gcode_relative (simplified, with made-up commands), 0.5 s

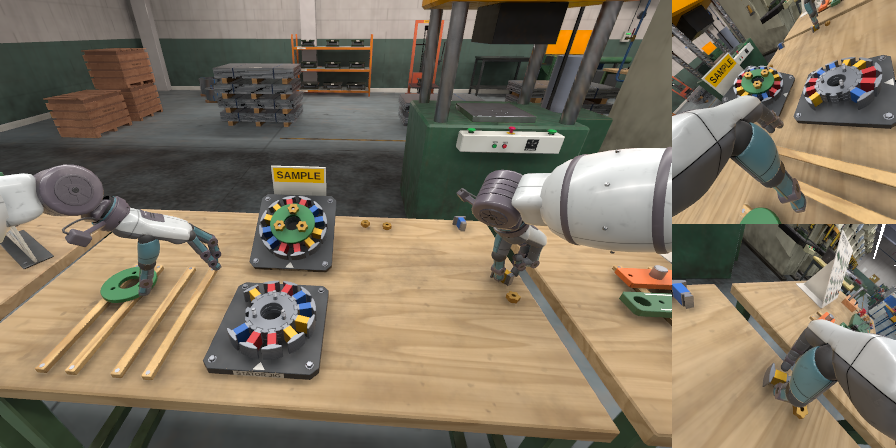R 831 -364 32, 0 0 -100, 37 -93 0, 13, tips 21 34 154, 23 82 155, 9 54 93. L 721 370 77, 1 -1 -100, -64 76 -1, 119, tips 21 14 152, 30 -128 154, 5 -130 154. Base. Head 4 32. Camera 239 6 518, 85 6 -53, 7 -100 0

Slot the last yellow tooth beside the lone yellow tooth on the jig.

T1 G91 G1 X-0.1 Y-0.5 Z-0.9 A0.0 B0.0 C0.0 S4.1
T1 M100 (thumb) -0.1 6.4 0.0
T1 M100 (index) 1.5 -6.0 0.6
